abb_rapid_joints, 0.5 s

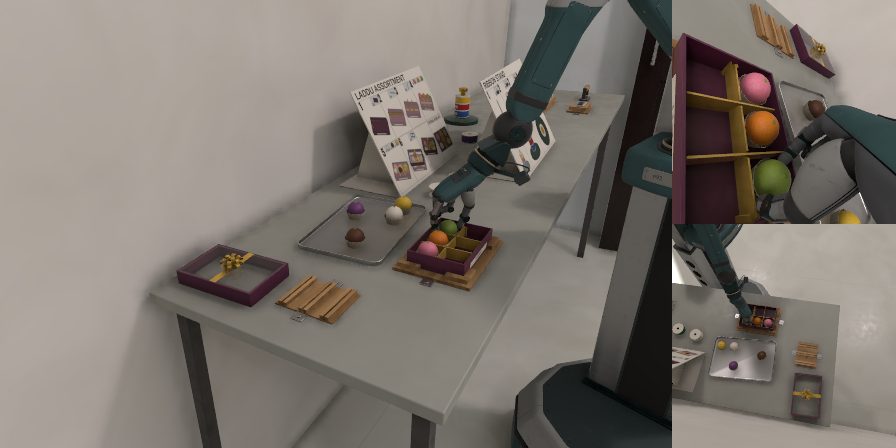R joints 42 32 128 -18 -16, 421 -322 44, -9 -14 -99, 87 -50 0, 23, tips 15 20 124, 15 73 125, 6 45 64. Torso joints 643. Base. Camera 1255 293 548, -58 -69 -44, -76 65 -3
MoveAbsJ [42.4,32.4,127.7,-17.9,-15.7], vmax, fine, tool0;
g_MoveTo 23.3;
Set_thumb [15.1,20.5,124.2];
Set_index [15.4,73.1,125.5];
Set_middle [6.4,44.6,64.1];
Set_torso [642.9];
Set_base [0.0,0.0,0.0];

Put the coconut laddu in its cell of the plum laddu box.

MoveAbsJ [45.0,28.0,123.8,-9.5,-11.9], vmax, fine, tool0;
g_MoveTo 28.5;
Set_thumb [15.1,16.5,124.2];
Set_index [15.4,76.0,125.5];
Set_middle [6.4,44.6,70.1];
